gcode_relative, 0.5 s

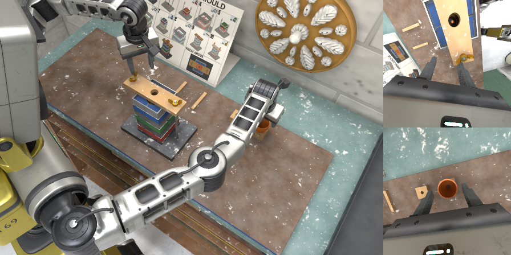R 681 -163 957, 29 8 -95, 28 -96 0, 68. L 436 147 1099, -1 0 -100, -97 25 1, 50. Base. Camera 96 -516 1893, 34 42 -84, 78 -62 0

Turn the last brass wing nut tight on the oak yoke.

T2 G91 G1 X-9.8 Y-31.8 Z-0.2 A0.1 B0.3 C13.8 S49.9
